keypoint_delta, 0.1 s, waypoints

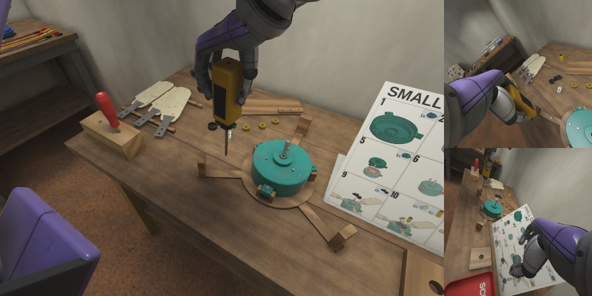R 478 170 55, 0 100 0, -34 0 94, 16, tips 17 25 106, 17 69 108, 6 44 74, -10 40 66. L 10 204 324, 0 100 1, 75 0 -66, 36, tips 15 -20 125, 21 -71 126, 4 -71 126, -13 -66 121. Base. Head 32 47. Camera 491, 0 73 68, 100 0 0

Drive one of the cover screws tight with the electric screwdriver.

R500499498502501499499501508t501499501i500501501m500500499r500500500 L561519471496500518508501483t502471492i499516496m500509497r501502500 B500500500 E499500
